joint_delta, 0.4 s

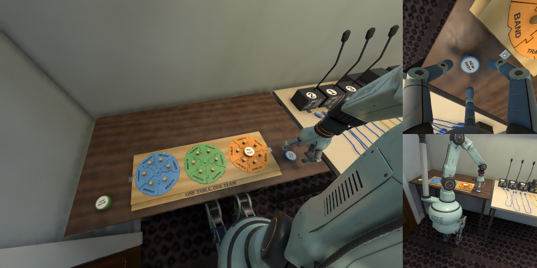R joints 48 3 127 14 42 -68, 230 -260 840, 0 0 -100, 99 17 0, 72, tips 0 -44 147, 38 22 147, -38 22 146. Torso joints 121. Base. Head -12 56. Camera 59 195 1358, 55 -12 -83, -21 -98 0

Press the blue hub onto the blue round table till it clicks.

R496516509505474496490t500505500i496497500m504498500
